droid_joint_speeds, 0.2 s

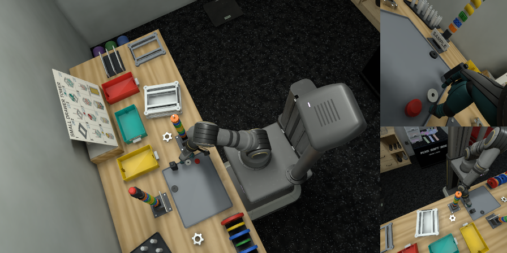R joints 13 40 -27 135 119 45 -153, 359 -153 781, 0 0 -100, 99 11 0, 30, tips 13 10 105, 13 68 106, 6 37 63. Torso joints 556. Base. Camera 290 330 2268, -1 -40 -92, -91 38 -16

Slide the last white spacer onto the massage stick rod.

[-0.03, 0.13, 0.06, -0.07, 0.16, 0.02, -0.06, 0.66, 0.000, 0.015, 0.000, 0.000, -0.017, 0.000, 0.000, 0.000, 0.000, 0.000, 0.000, 0.000, 0.00]
